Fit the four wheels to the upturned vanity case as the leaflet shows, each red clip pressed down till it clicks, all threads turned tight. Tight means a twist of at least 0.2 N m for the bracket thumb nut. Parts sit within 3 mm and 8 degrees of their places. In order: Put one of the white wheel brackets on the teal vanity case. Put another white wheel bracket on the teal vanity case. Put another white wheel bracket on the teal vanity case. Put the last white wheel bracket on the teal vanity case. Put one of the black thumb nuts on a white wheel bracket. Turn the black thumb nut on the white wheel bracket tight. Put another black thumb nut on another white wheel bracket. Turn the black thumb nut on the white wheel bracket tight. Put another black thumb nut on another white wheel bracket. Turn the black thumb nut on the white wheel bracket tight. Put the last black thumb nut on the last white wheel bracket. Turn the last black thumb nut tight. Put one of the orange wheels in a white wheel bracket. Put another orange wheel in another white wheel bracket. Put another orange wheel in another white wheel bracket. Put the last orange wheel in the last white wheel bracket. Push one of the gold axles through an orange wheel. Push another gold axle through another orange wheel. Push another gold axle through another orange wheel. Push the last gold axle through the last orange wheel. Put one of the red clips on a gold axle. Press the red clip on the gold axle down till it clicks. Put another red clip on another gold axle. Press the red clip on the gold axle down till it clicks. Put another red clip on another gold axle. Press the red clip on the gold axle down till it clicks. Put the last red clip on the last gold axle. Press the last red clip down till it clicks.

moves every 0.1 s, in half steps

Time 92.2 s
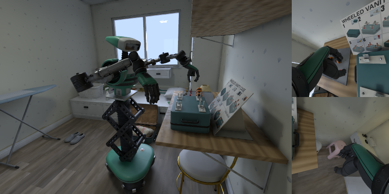C518 R508557407500600500557500418042t515518625i521575625m504576625r488576622l472578609e413537436 L594557514503600502403503477036t514479624i523428625m506427625r490460566l479461560e549515592

hold
hold
hold
hold
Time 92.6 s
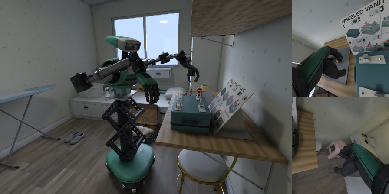C518 R508557407500600500557500418042t515518625i521575625m504576625r488576622l472578609e413537436 L594557514503600502403503477036t514479624i523428625m506427625r490460566l479461560e549515592

L523504496500502500500i500499500
L548510492500506500500
L567524502500516500500
L577538517499526502500
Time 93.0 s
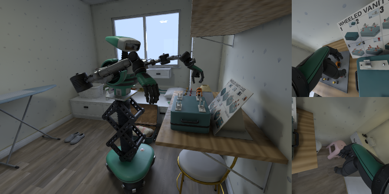C518 R507557407500600500557500418042t515518625i521575625m504576625r488576622l472578609e413537436 L605560514503600502401503485037t514479624i523427625m506427625r490460566l479461560e549518591

L580548537497532501500
L575552550498536499500
L566554559498536499500e513528564
L559556564498536499500e510526565
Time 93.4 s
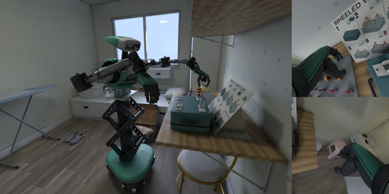C518 R508557407500600500557500418042t515518625i521575625m504576625r488576622l472578609e413537436 L620572525502600501401502511037t514479624i523427625m506427625r490460566l479461560e552524601

L552558567498536499500
L549558570500534500500
L542558573499534502500
L538556577497536501500
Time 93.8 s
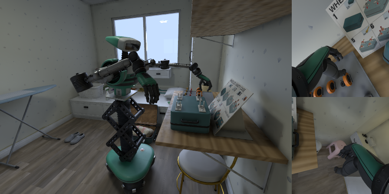C518 R508557407500600500557500418042t515518625i521575625m504576625r488576622l472578609e413537436 L630585540501600501407500537037t514479624i523427625m506427625r490460566l479461560e553532614

L527556583498536499500
L516554584500534500500
L499548581500532500500e484520562
L484540575500528500500
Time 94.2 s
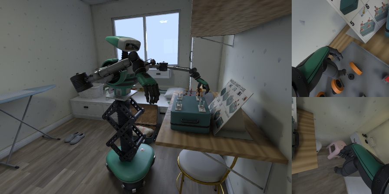C518 R508557407500600500557500418042t515518625i521575625m504576625r488576622l472578609e413537436 L632596558501600500419500559037t514479624i523427625m506427625r490460566l479461560e550538627

L474524556500516500500
L469512536499508502500
L480502516
hold
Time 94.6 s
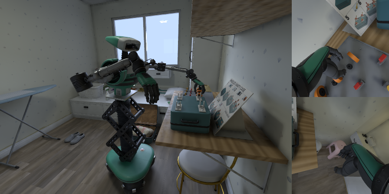C518 R507557407500600500557500418042t515518625i521575625m504576625r488576622l472578609e413537436 L627599564500600500423500563037t514479624i523427625m506427625r490460566l479461560e546540637

hold
hold
hold
Le503484499
